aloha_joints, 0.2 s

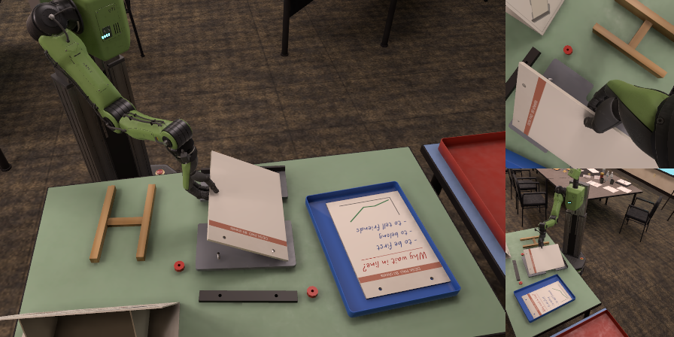R joints 37 -6 74 -94 138, 667 -91 150, 63 49 -60, -36 -50 -79, 5, tips 15 43 123, 21 65 125, 4 62 125, -13 61 121. Torso joints 724. Base. Camera 1372 -684 1170, -48 52 -71, 74 67 -1
[0.643, -0.101, 1.290, -1.640, 2.406, 0.06, 0.015, 0.043, 0.123, 0.021, 0.065, 0.125, 0.004, 0.062, 0.125, -0.013, 0.061, 0.121, 0.724, 0.000, 0.000, 0.000]

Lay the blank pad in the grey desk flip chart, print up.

[0.615, -0.093, 1.270, -1.608, 2.424, 0.02, 0.016, 0.045, 0.122, 0.021, 0.064, 0.125, 0.004, 0.058, 0.124, -0.013, 0.060, 0.121, 0.724, 0.000, 0.000, 0.000]
